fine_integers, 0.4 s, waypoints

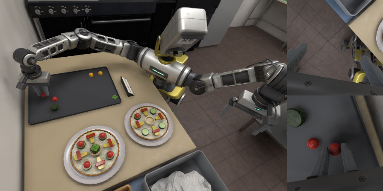R 555 -393 42, 0 0 -100, 67 -74 0, 24. L 292 413 235, 0 0 -100, 0 -100 0, 110. Base. Camera 772 232 675, -61 -27 -74, -54 83 14
55541,-39333,4210,29304,11244,0,2441,29184,41259,23462,-31401,-21,-24,11000,0,0,0

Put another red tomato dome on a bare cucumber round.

50693,-26481,7335,29299,11246,5,2370,29187,41247,23457,-31404,-24,-25,11000,13,-21,-2
